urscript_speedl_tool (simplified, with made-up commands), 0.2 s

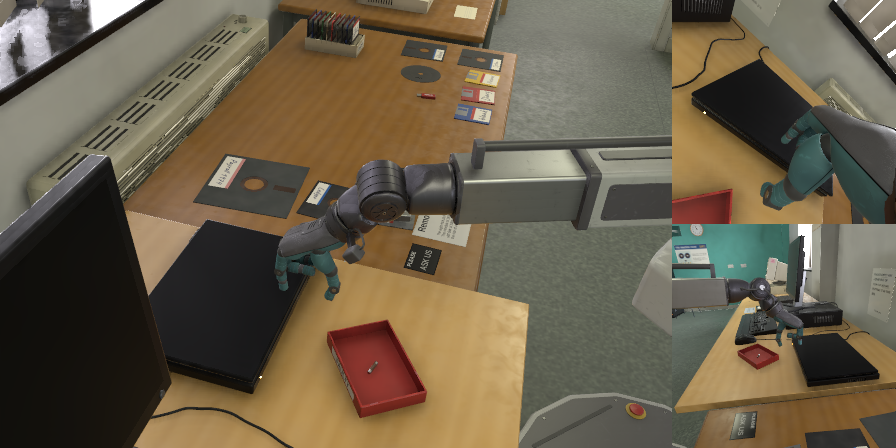R -9 729 792, 3 100 0, -96 3 27, 40, tips 15 3 122, 16 78 123, 6 36 87, -9 32 78, -18 32 70. Camera 813, 4 60 80, 100 -6 0

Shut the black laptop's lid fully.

speedl(in_tool([-0.001, -0.051, -0.191, 0.00, 0.00, 0.00]), a=5)
rq_move(128)
set_thumb([0.000, 0.000, 0.000])
set_index([-0.003, 0.043, -0.002])
set_middle([0.000, 0.000, 0.000])
set_ring([0.000, 0.000, 0.000])
set_little([0.000, 0.000, 0.000])
